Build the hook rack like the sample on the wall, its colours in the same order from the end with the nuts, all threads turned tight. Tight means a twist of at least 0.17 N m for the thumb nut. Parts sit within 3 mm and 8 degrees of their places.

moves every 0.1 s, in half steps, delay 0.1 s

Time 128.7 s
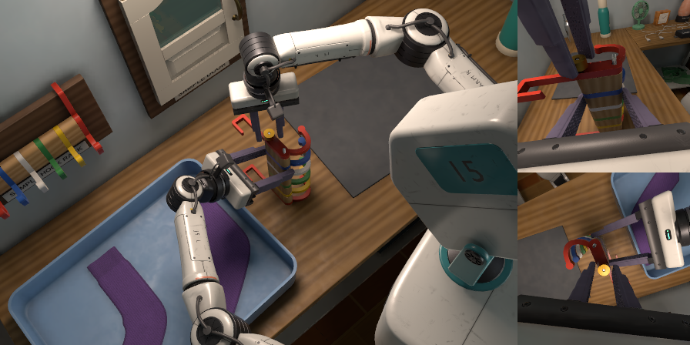C562 R485770418501600500403501474035e557714432 L490791414569550553561500421073e465750307

R500500500500390500500
R500500500500390500500
R500500500500398500465
R500502503500436500500
hold
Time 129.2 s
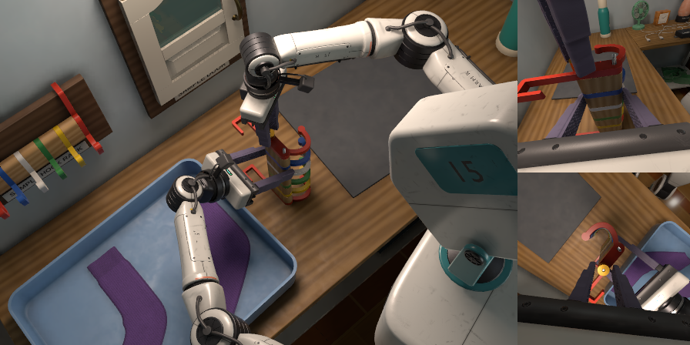C562 R485770418500600500467500405035e557715432 L490791414569550553561500421073e465750307

hold
R500500500500500500500
hold
R500500500500508500500
R500500500502548499500e500490497
R500500500502590499500
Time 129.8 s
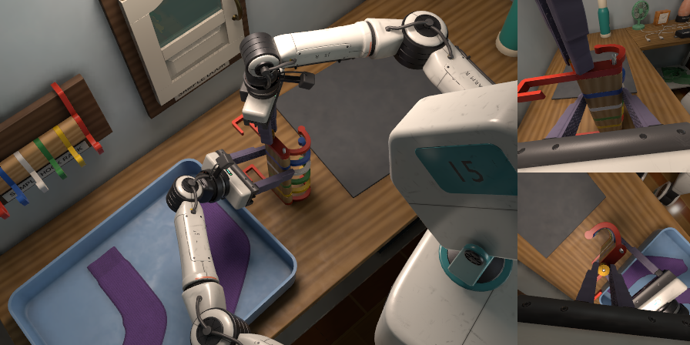C562 R485771418500600500469500405022e557716432 L490791414569550553561500421073e465750307

R500500500500606500500
R500500500500610500500
R500500500502612499500
R500500500502612499500
R500500500500610500500
